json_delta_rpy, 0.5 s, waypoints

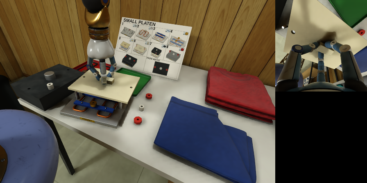R 469 18 136, 0 0 -100, 20 -98 0, 21, tips 0 -17 146, 18 10 146, -17 9 146. Camera 109 -271 416, 74 30 -60, 42 -90 7

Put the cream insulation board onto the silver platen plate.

{"arm": {"position": {"x": -21.4, "y": 36.5, "z": -16.0}, "rotation": {"roll": -0.8, "pitch": 0.0, "yaw": 0.7}, "grip": 0.04, "thumb": {"thumb_x": 0.0, "thumb_y": 12.6, "thumb_z": -6.2}, "index": {"index_x": -19.7, "index_y": -8.6, "index_z": -10.0}, "middle": {"middle_x": 21.0, "middle_y": -8.0, "middle_z": -11.0}}}
